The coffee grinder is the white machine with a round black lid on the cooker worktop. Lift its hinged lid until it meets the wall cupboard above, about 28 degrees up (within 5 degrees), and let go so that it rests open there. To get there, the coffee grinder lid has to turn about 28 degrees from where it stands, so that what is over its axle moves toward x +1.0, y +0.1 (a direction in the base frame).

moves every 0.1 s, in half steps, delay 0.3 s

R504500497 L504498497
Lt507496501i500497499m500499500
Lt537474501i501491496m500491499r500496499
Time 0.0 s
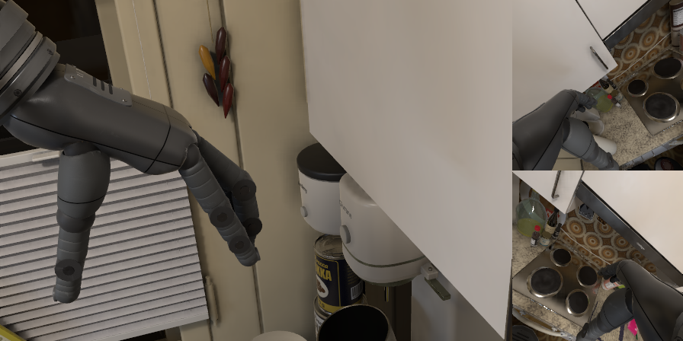C525 R498566259500600500597500525096t515488623i521606624m504606625r487607622l472604602e471565189 L478555333500600500403500475096t515512623i521394624m504394625r487393622l472396602e415572334

Lt558443487i503475486m500478495r499487495l497496497
R502498498 Lt549419467i505470479m500461483r497472485l494491493
Lt509413453i504473478m500465479r496470480l490484486
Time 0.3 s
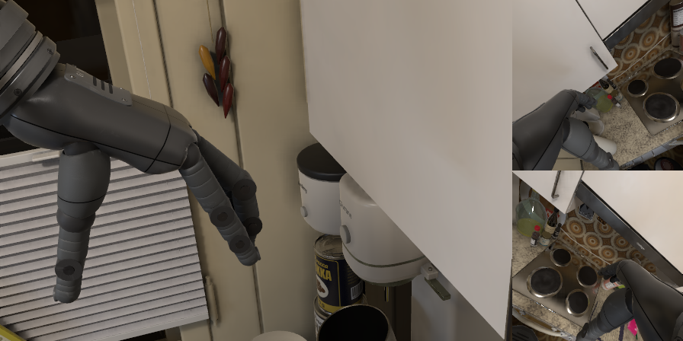C525 R498567259500600500597500525096t515488623i521606624m504606625r487607622l472604602e471565189 L478555333500600500403500475096t517511623i521394624m504394625r487393622l472396602e415572334

Lt485440464r496479484l491484485
Lt480469481i501495495m501492492l494492492
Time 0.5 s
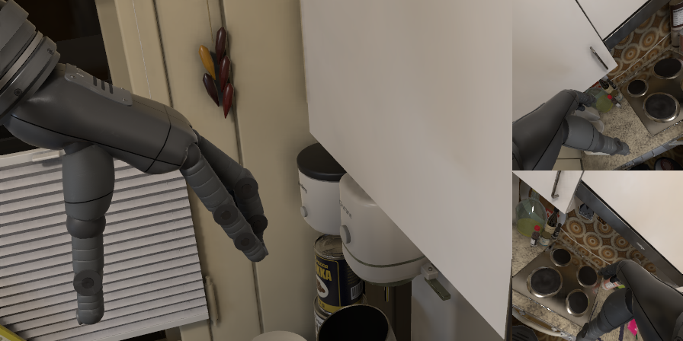C525 R498567259500600500597500525096t515488623i521606624m504606625r487607622l472604602e471565189 L478555333500600500403500475089t553487623i522385620m504383624r487388620l471395602e415572334

Li499500500m500499499r499498498
Lt496506505i493523517m499521515r500511509l499501501
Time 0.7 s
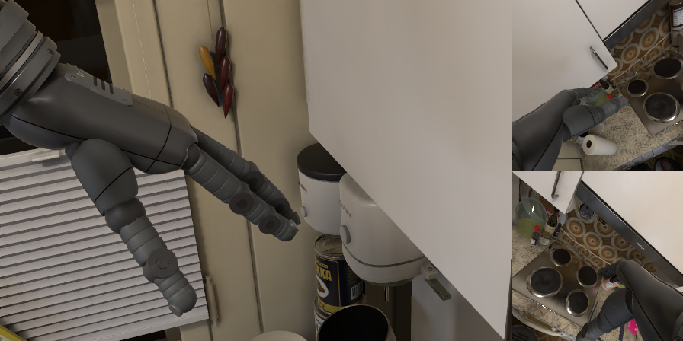C525 R498566259500600500597500525096t515488623i521606624m504606625r487607622l472604602e471565189 L478555333500600500403500474054t579429594i525365607m504355611r485366608l467389597e415572334

Lt493521512i490557525m499575519r503551521l502524513
Lt483536511i494578518m502601484r506590498l511563507
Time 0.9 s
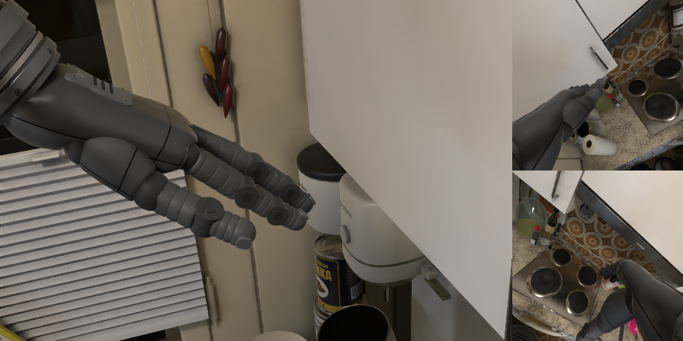C525 R498566259500600500597500525096t515488623i521606624m504606625r487607622l472604602e471565189 L478555333500600500403500475031t563401577i526361603m504348603r483358600l462380590e415572334

Lt471543501i498560505m503578454r507585459l515575477
Lt473534494m503533455r504547450l511550456
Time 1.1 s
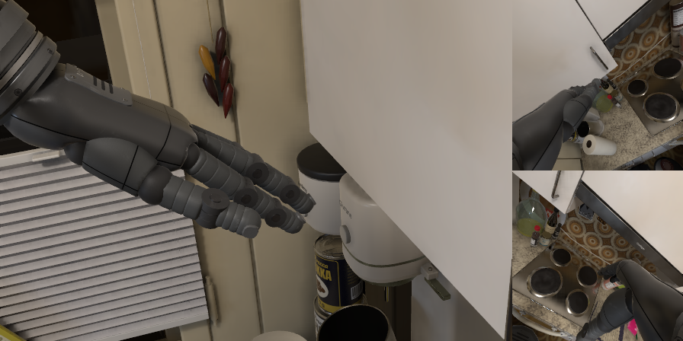C525 R498566259500600500597500525096t515488623i521606624m504606625r487607622l472604602e471565189 L478555333500600500403500475024t558400578i523367609m504353608r483360603l461382591e415572334

Lt482522495l507516464
Lt492509497i500505499m500501494l503501485
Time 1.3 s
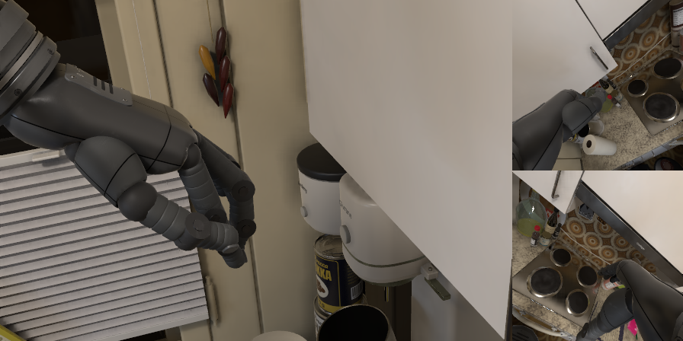C525 R498566259500600500597500525096t515488623i521606624m504606625r487607622l472604602e471565189 L478555333500600500403500475000t551418588i516418629m503424620r486413620l466411605e415572334

Li501505499r500500495l501500496
L502504510499496496500t498502498i501505499
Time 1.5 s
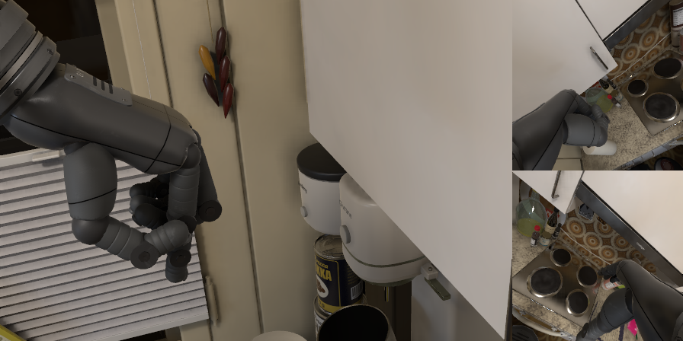C525 R498566259500600500597500525096t515488623i521606624m504606625r487607622l472604602e471565189 L478555333500600500403500475000t531444585i516446626m506456580r490459578l475461575e415572334

L502512530498490490500
L503522555498484482500t498502499
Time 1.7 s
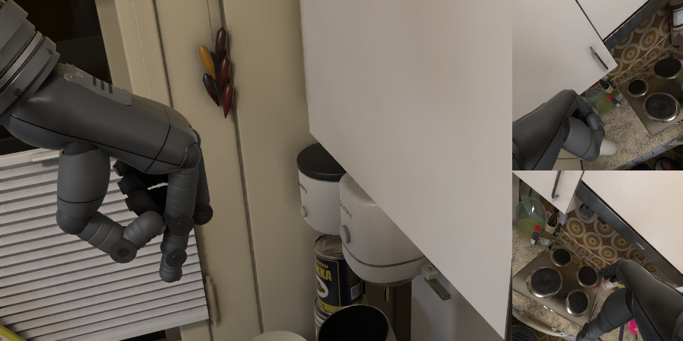C525 R498566259500600500597500525096t515488623i521606624m504606625r487607622l472604602e471565189 L478555333500600500403500475000t524453583i516447626m506457575r490460570l477462561e415572334

L503530575497478474500t499501499
R502500500 L503532585496476470500
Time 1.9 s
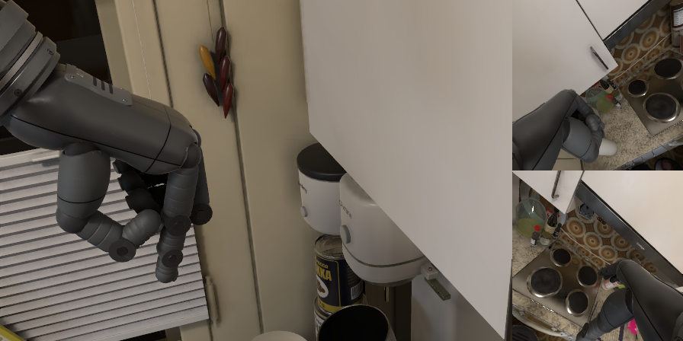C525 R498566259500600500597500525096t515488623i521606624m504606625r487607622l472604602e471565189 L478555334501600500404501474000t523454582i517450625m506457574r490460567l477462560e414572335

L504534587496474470500
L505534583496474470500
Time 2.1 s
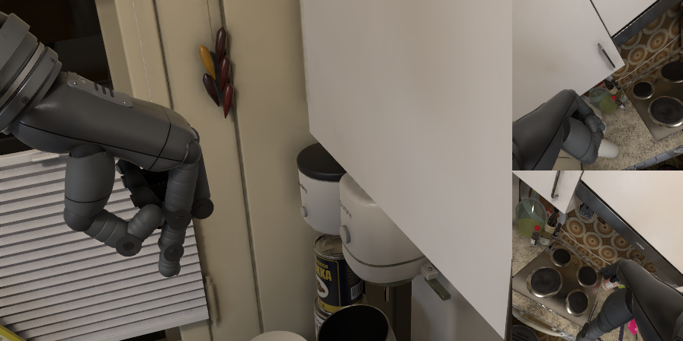C525 R498566259500600500597500525096t515488623i521606624m504606625r487607622l472604602e471565189 L478557339507600499405506468000t522456581i518453624m506457574r490460566l478462560e411575340

L506534580496474470500
L507534582496474470500
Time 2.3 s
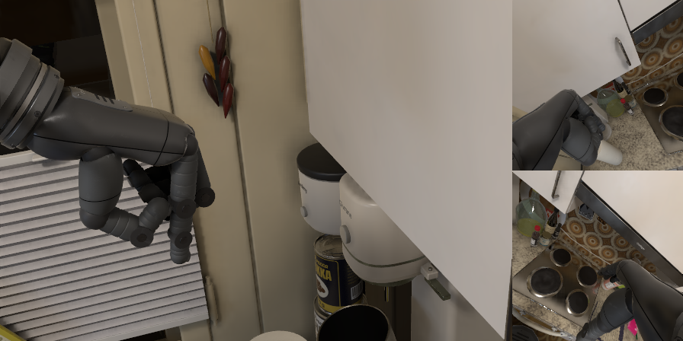C525 R498566259500600500597500525096t515488623i521606624m504606625r487607622l472604602e471565189 L478561348518598498410516460000t522456580i518453624m506457574r490460566l478462560e405581346

L507536584496474472500
L506538587496474470500
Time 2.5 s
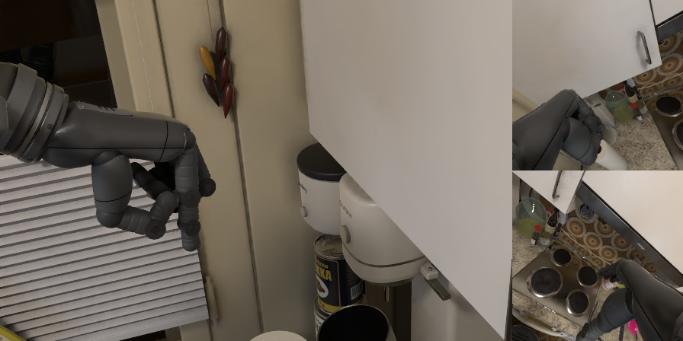C525 R498566259500600500597500525096t515488623i521606624m504606625r487607622l472604602e471565188 L479565358528596499416524451000t522456580i518454624m506457574r490460566l478462560e401588352

L505536585496474470500
L505536585496474470500
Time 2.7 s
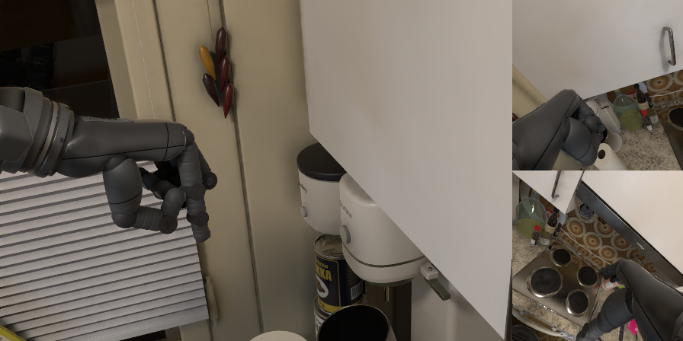C525 R498566259500600500597500525096t515488623i521606624m504606625r487607622l472604602e471565188 L480568366539592501424532443000t522456580i518454624m506457574r490460566l478462560e398595357

L507536582496474472500
L508536580496474472500
